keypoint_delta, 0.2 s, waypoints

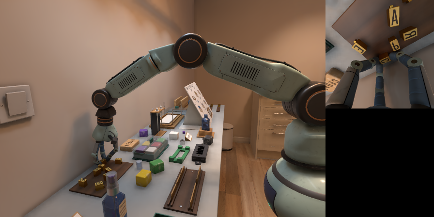R -249 340 691, -13 99 6, -98 -12 -13, 19, tips 0 -9 147, 29 17 147, -9 5 147. Base. Camera 369, -1 20 98, 100 4 0

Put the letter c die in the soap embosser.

R500500500484498498516502502t500503500i493495499m504499499 B500500500
